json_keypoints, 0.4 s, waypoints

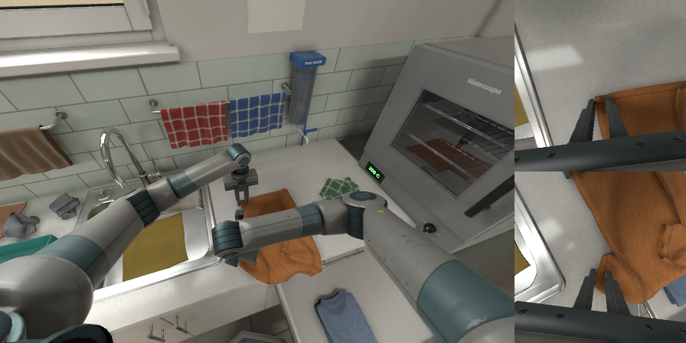R 406 99 929, 24 -5 -97, -18 -98 0, 19. L 638 148 925, -1 0 -100, 41 -91 0, 22. Base. Head 8 45. Camera 137 13 1628, 70 10 -71, 14 -99 0
{"right": {"points": [377.3, 104.9, 1045.6, 409.2, 118.5, 929.0, 401.9, 79.7, 929.2]}, "left": {"points": [639.2, 147.8, 1044.6, 647.0, 128.5, 924.6, 629.9, 166.7, 924.6]}, "base": [0.0, 0.0, 0.000], "head": [0.139, 0.784]}

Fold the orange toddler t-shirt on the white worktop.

{"right": {"points": [377.0, 99.0, 1043.2, 408.0, 107.7, 926.7, 402.5, 78.8, 926.8]}, "left": {"points": [641.1, 142.0, 1041.8, 646.8, 129.0, 921.7, 634.4, 156.3, 921.9]}, "base": [0.2, 0.2, 0.000], "head": [0.129, 0.796]}
